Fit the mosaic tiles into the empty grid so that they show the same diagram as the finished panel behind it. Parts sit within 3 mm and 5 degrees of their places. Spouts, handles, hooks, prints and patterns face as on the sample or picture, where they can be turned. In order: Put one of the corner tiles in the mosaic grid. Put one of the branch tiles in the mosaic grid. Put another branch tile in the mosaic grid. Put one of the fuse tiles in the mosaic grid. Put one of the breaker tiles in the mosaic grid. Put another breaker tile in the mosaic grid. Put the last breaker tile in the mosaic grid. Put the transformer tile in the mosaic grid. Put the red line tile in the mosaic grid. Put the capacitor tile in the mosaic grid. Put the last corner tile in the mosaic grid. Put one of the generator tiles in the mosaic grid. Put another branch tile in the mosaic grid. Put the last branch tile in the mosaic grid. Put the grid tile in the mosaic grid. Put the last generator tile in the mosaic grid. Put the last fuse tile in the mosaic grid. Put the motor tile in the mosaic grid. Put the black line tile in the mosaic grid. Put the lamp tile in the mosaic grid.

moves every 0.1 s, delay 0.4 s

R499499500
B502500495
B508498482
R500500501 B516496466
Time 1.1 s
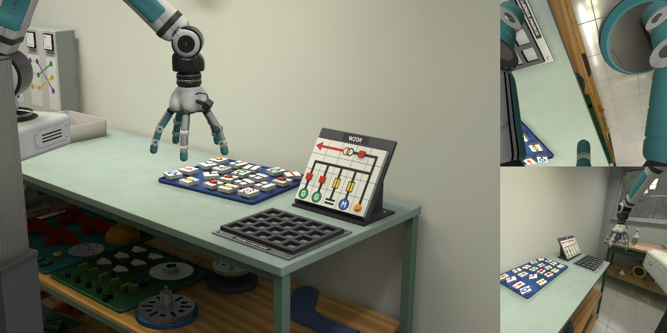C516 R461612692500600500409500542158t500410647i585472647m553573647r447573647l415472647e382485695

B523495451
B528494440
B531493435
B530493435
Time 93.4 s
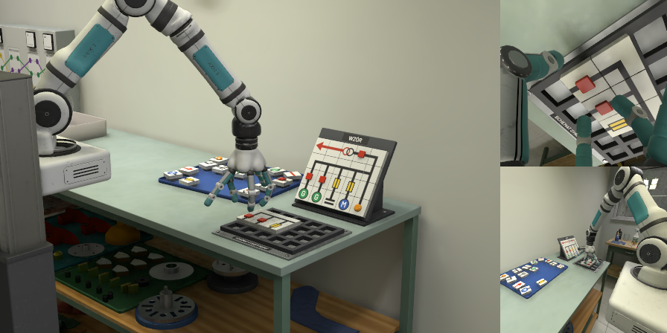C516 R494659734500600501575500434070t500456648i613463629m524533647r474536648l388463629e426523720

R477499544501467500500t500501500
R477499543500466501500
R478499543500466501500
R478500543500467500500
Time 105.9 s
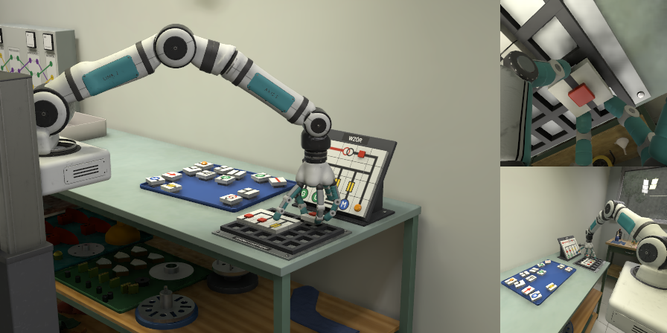C516 R539667721500600500570500429050t500466647i611464629m517527647r481526646l390464630e451553715

R499505500501499499500
R499504500
hold
hold
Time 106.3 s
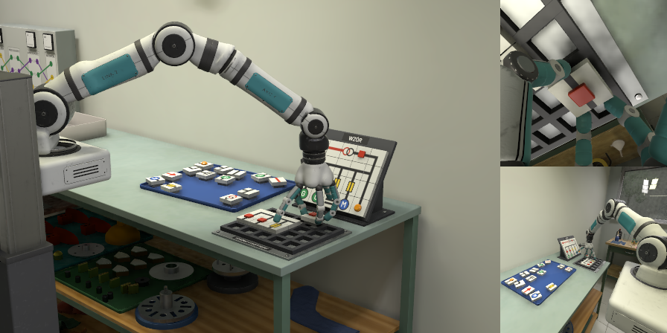C516 R539668721503600503572500430050t500466647i611464629m517527647r481526646l390464630e450552714

Rt500502500m502499500r500500501
Rt500501500m501500500r499500500l499500500
Rt500499500m500501500r500500499l500500499
Rl501500500
Rt500499500m500501500r499500500
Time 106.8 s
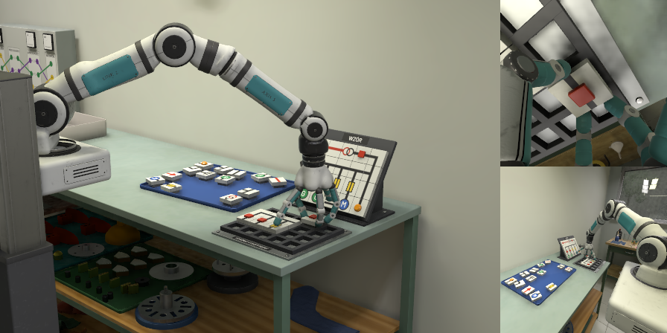C516 R539669721503600503572500431050t500466647i611464629m517527647r481526646l390464630e451553714

Rt500499500m501501500r499501500
Rt500497500m502503500r497503500
Rt500494499m505506499r496505500l497499499
Rt500496499i501500500m505504499l499500500
Rm504502500l499500500
Rl498499499
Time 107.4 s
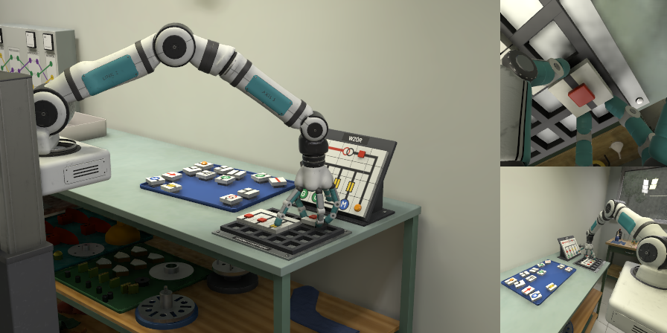C516 R539669721503600503572500431053t500464647i611464629m518528647r481528646l392465632e451553714

Rl498499499
Rl499499499
hold
hold
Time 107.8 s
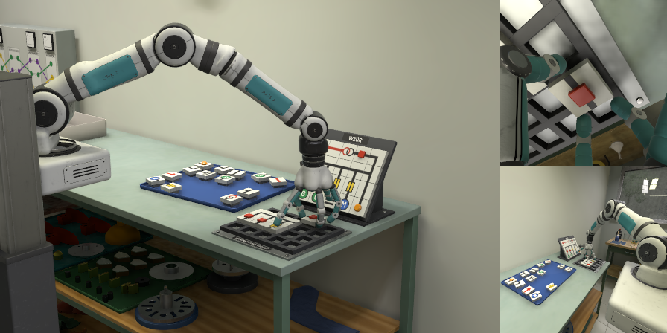C516 R539669721503600503572500431064t500459646i612463629m523533646r477532646l390464631e451553714

R498487500t500503500i501500500m498496500r502497500
R498477500t500506500m496494500r504494500
R498482501498501502500t500509500m494492500r505492500
R498494501497502504500t500510500m493491500r506491500
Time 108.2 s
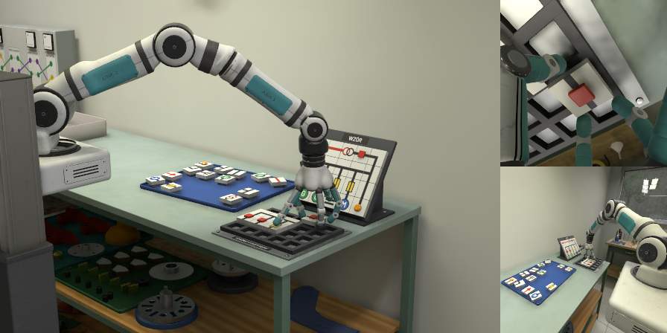C516 R539669721503600503572500431065t500459646i612463629m523533647r477532646l389464631e451553714

R500500502t500511500m493490499r507491500
R499501500499500501500t500510500m497495499r503496500
R498501500t500504500m497496500r503496500
R498500500t500502499m498498499r502497499
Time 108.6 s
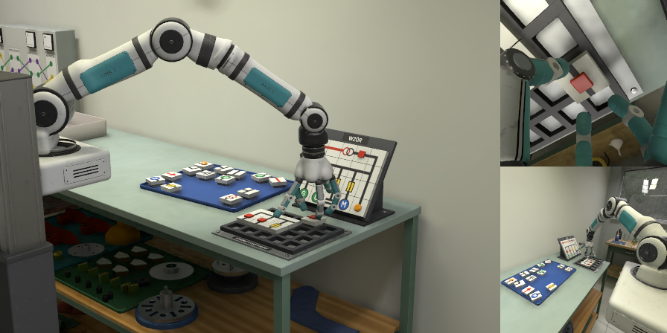C516 R539663721502600502572500430053t500465646i613463629m520528647r480528647l391464632e449550714

R499500500t500510495i497501503m493491495r507490495l499500499
R499501500t500501500i499500500m499499500r501498500l497499497
R499502500t500505498i498500501m497496498r503496498l498500498
R498503500t500495503i501500499m503503503r498503503l496499496
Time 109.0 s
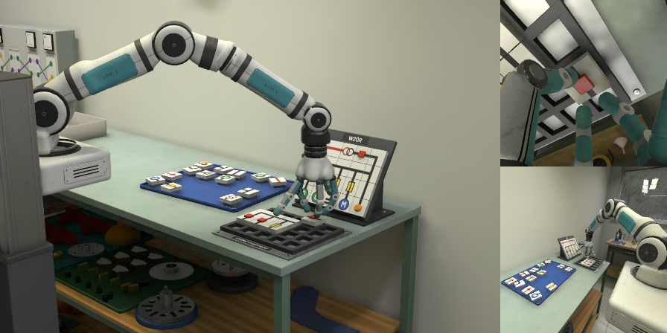C516 R539664722500600500571500430032t500477646i613463629m514520646r485520647l391464632e450552715

R498505500t500497502i502499498r498503502l497499498
R499508500i502499498l498499498
R499512500i504499496l496499496
R498517500
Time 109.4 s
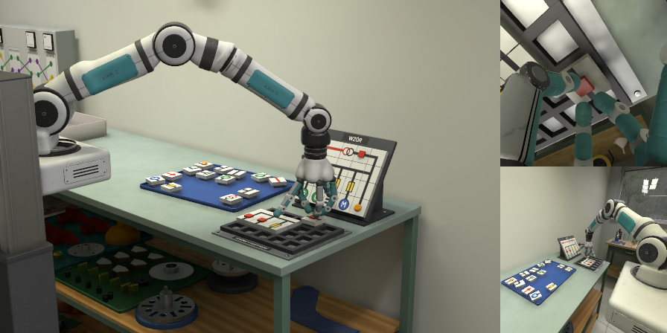C516 R539665722500600500571500430022t500481645i610464632m511515645r489515645l391464633e450552715

R498514500i504499496
Ri503499498m501502501
Rt500498501r499502501
Ri503499497m502503501r499503501
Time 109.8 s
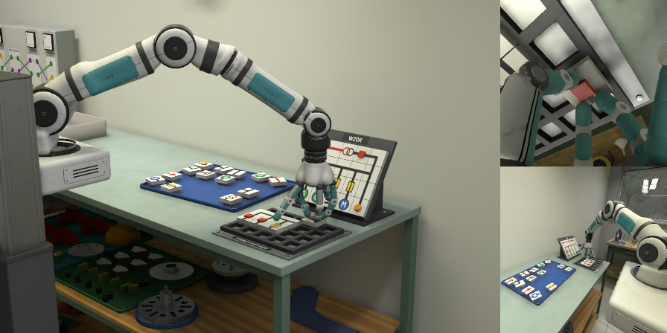C516 R539668722500600500571500430025t500479646i609464633m512517646r488517646l390464631e451554715

R498511499t500495502m503505502r497505502
R498505499t500491502m506509502r495509502
R498496500t500485502m509513502r492513502
R494480504t500480502m512517502r489517502
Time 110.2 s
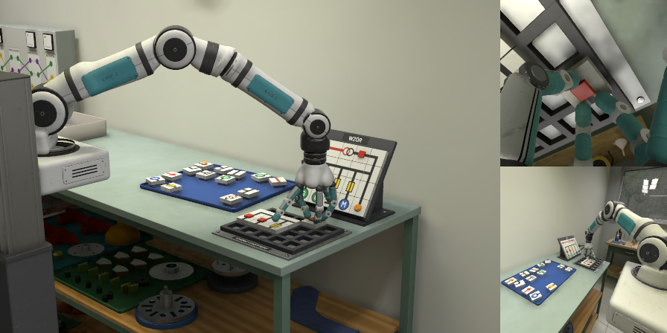C516 R539668722500600500571500430025t500479646i611464631m512516646r487516646l387463629e452555715

R489465510m511515500r490514500
R477467520t500496499m504505499r496505499
R467480530m500499499r500499499
R463490535m498497500r501497500
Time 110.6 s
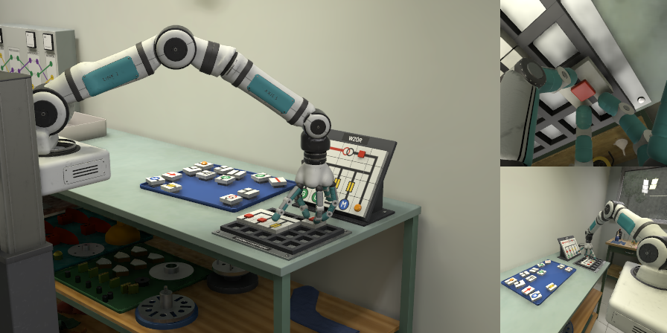C516 R539668722499600500571501430039t500472647i613463629m516522646r484522646l387463629e451554715

R463495536t500501500
R463498536
R463499536
R462499536
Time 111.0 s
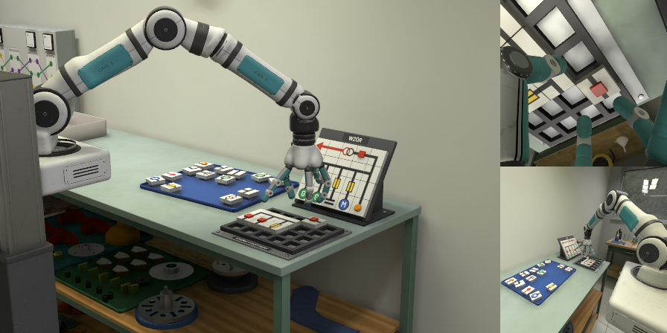C516 R530656730500600500571500430065t500461646i613463629m524533646r477533646l387463629e444541719

R462499536
R463499535
R463499535
R463501535
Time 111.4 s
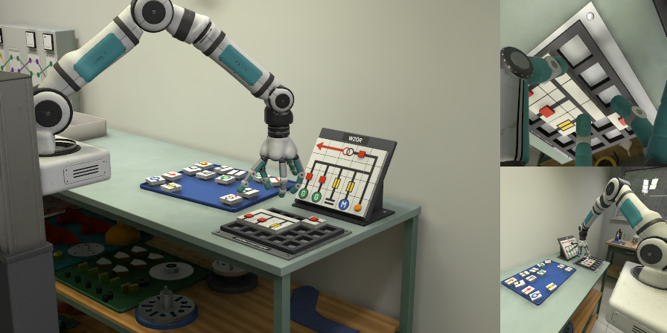C516 R514655746500600500571500430061t500462646i613463629m523531647r477531647l387463629e435532726

R464505535
R468513531
R473521525
R484521514
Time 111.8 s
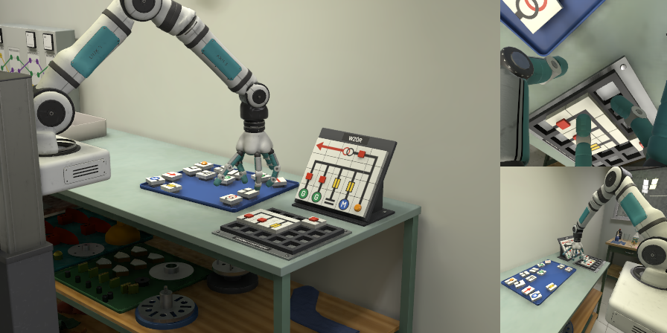C516 R498655762500600500571500430061t500462646i613463629m523531647r477531647l387463629e427526732

R495517504
R500509499
hold
hold
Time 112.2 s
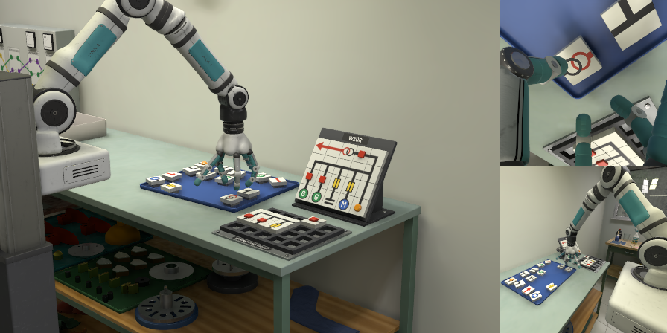C516 R484661775500600500571500430061t500462646i613463629m523531647r477531647l387463629e423526740

hold
hold
R501499498
R501500498
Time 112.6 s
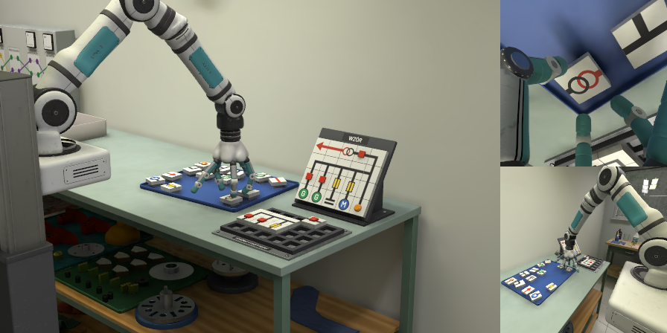C516 R483666777500600500571500430061t500462646i613463629m523531647r477531647l387463629e424528741

hold
hold
hold
R499504499
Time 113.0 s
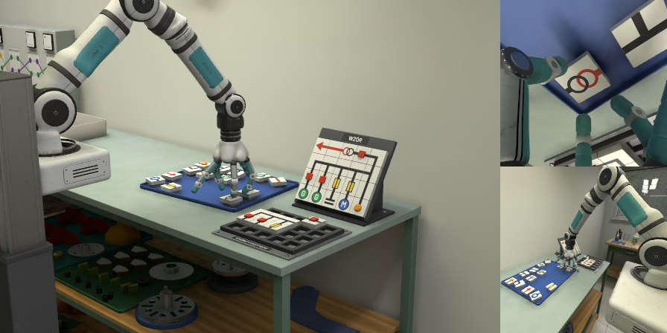C516 R483666776500600500571500430061t500462646i613463629m523531647r477531647l387463629e424528741

R500509498
R500512499
R500511499
R499507499
R499504499
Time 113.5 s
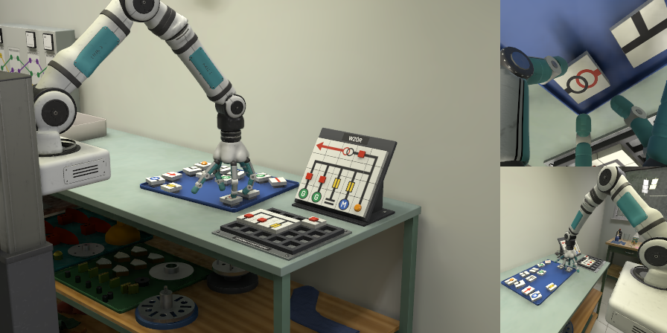C516 R483667776500600500571500430061t500462646i613463629m523531647r477531647l387463629e425528741

hold
hold
hold
Rt500506500i501500498m496495500r504495500l501500500
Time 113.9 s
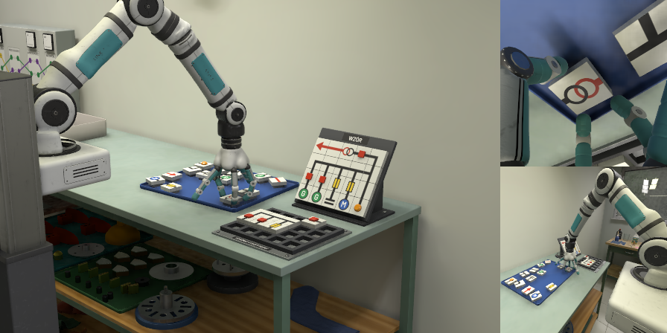C516 R483671776500600500571500430061t500462646i613463629m523531647r477531647l387463629e427531743

hold
Ri499500500m497496500r503496500
hold
Rt500503500m498497500r502497500
Rt500505500m498496499r503496499
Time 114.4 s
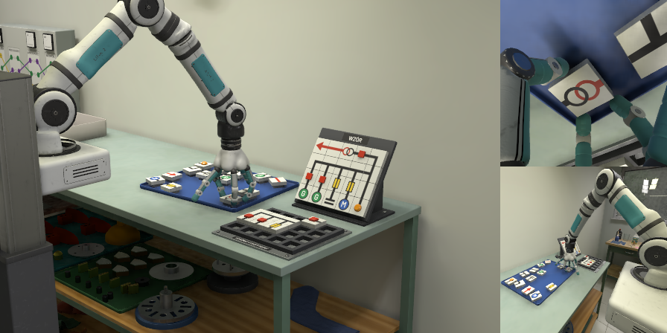C516 R483672776500600500571500430055t500465646i613464629m521529647r479529647l388464629e427531743

Rt500506499m497495498r503495498
Rt500506498m497494498r503494498
Rt500507497m497494497r503494497
Rt500507496m497494497r503494497
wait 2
R499492499
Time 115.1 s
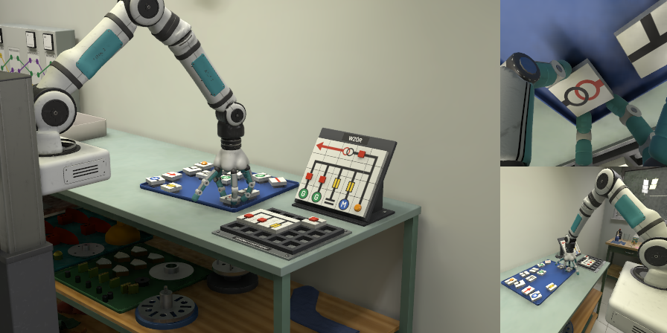C516 R483672776500600500571500430050t500467648i612464629m519527647r481527647l388464629e427531743

R500482498
R504469495500497499500
R509461490500494500500
R519464481499486500500
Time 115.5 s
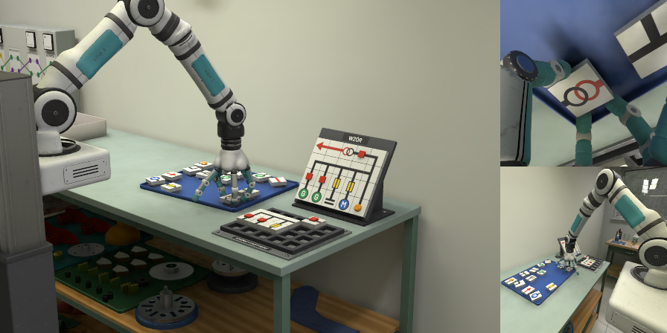C516 R483672776500600500571500430049t500466646i612464629m519526646r481526646l388464629e427531743

R529473472499478501500
R533485469499472501500
R532493469498468501500
R529497471498467501500
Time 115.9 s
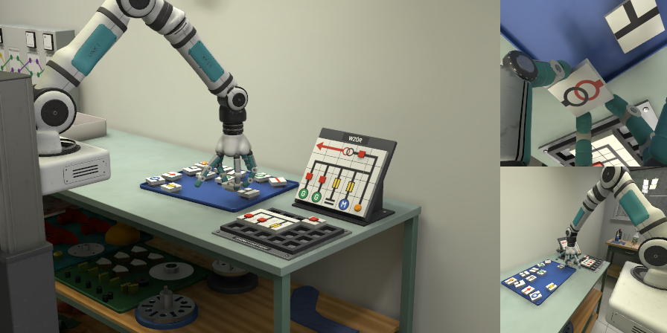C516 R486658773500600500576500435049t500466646i612464629m519526646r481526646l388464629e423525739

R528498473498467501500
R527499473499467501500
R527500473499466502500
R528500473498466502500
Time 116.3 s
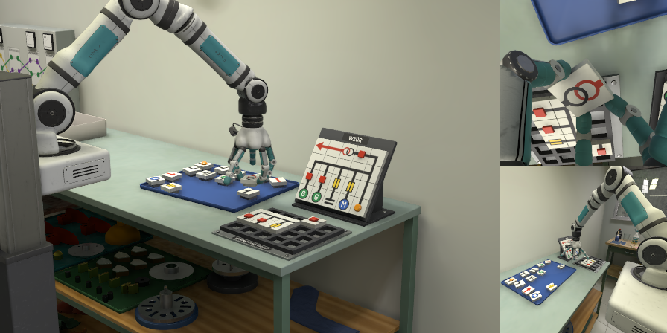C516 R500653760499600498596500473049t500466646i612464629m519526646r481526646l388464629e426526733

R529501472498467502500
R531504469499468502500
R532509468500471502500
R528520473500478501500
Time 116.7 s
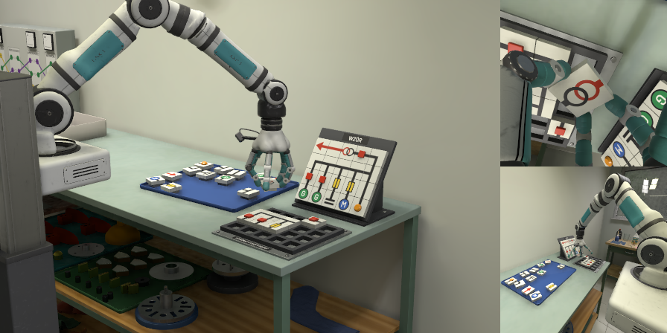C516 R513653749498600496597503524049t500466646i612464629m519526646r481526646l388464629e433530728

R521529480499485500500
R511527489
R502519496500498499500
R498509499
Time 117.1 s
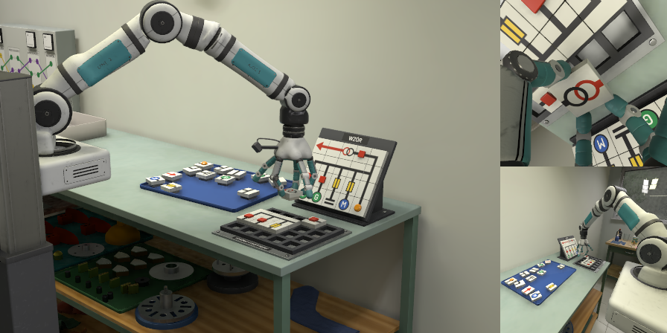C516 R527656736497600494577506564049t500466646i612464629m519526646r481526646l388464629e441539724

R498502500
hold
hold
hold
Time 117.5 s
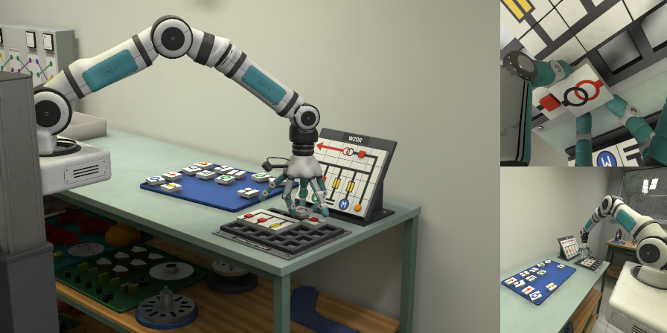C516 R531667731497600493570507571049t500466646i612464629m519526646r481526646l388464629e448548722

hold
R498498500
hold
R498499501
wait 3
